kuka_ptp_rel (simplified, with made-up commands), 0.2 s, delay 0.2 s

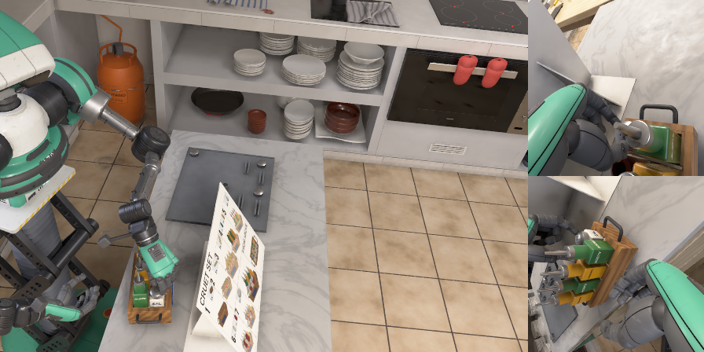R joints -51 67 23 126 121 -37 52, 322 -194 139, -2 100 -7, 68 -4 -74, 30, tips 15 24 125, 21 70 125, 4 69 125, -12 70 122, -28 72 109. L joints 61 10 -72 90 33 -74 46, 483 -120 119, -1 0 -100, -88 47 1, 9, tips 14 -30 124, 15 -64 124, 6 -43 71, -10 -41 64, -21 -39 57. Torso joints 350. Base. Camera 917 -818 1232, -19 73 -66, 94 32 9

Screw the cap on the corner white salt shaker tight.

R: PTP_REL {A1 0.01, A2 0.04, A3 -0.03, A4 0.02, A5 -0.02, A6 0.05, A7 0.04}
R: GRIP(30.3)
L: PTP_REL {A1 0.08, A2 0.05, A3 0.17, A4 0.17, A5 0.11, A6 -0.22, A7 -0.06}
L: GRIP(12.7)
L: SET_thumb({thumb_x 0.5, thumb_y 1.3, thumb_z -0.1})
L: SET_index({index_x 0.1, index_y -1.2, index_z -0.5})
